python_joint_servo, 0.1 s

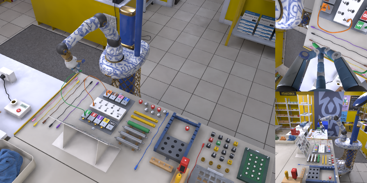R joints -8 28 -23 83 10 91 -6, 473 -52 1109, -33 8 -94, 93 -16 -34, 0, tips 0 -6 148, 5 4 149, -7 3 149. Torso joints 573. Base. Camera 1536 928 2382, -62 -29 -72, -46 88 4
arm.servo_j([-0.133, 0.490, -0.399, 1.445, 0.178, 1.590, -0.111])
arm.gripper.move(0.000)
arm.move_thumb(0.000, -0.006, 0.148)
arm.move_index(0.005, 0.004, 0.149)
arm.move_middle(-0.007, 0.003, 0.149)
torso.move(0.573)
base.move(0.000, 0.000, 0.000)

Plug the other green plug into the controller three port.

arm.servo_j([-0.270, 0.329, -0.403, 1.565, 0.194, 1.409, 0.141])
arm.gripper.move(0.011)
arm.move_thumb(0.000, 0.009, 0.139)
arm.move_index(-0.014, -0.008, 0.136)
arm.move_middle(0.013, -0.007, 0.136)
